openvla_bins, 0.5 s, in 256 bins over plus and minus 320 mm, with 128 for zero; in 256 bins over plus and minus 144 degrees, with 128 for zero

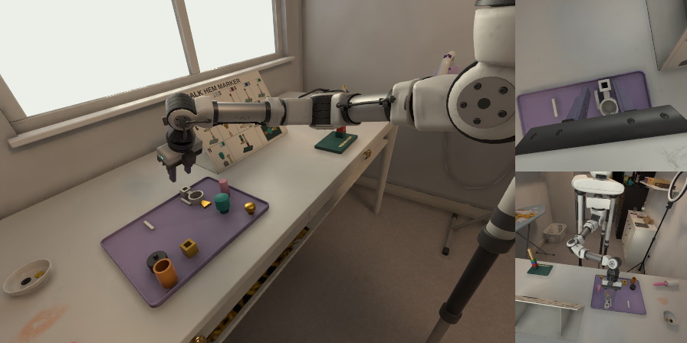R -228 5 706, -25 63 74, 64 -47 61, 42. Base. Camera 436, -11 -85 -52

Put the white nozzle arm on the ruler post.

128 131 130 128 128 128 96 128 128 128
